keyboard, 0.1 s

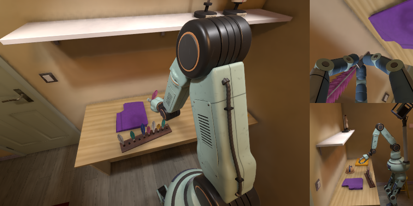R -18 576 509, -35 57 74, -83 16 -53, 9, tips 0 -13 146, 10 6 146, -11 6 146. Base. Camera 834, 0 76 66, 100 0 0

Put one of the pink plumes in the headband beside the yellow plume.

> d16 f7 w14 k1 j1 x9
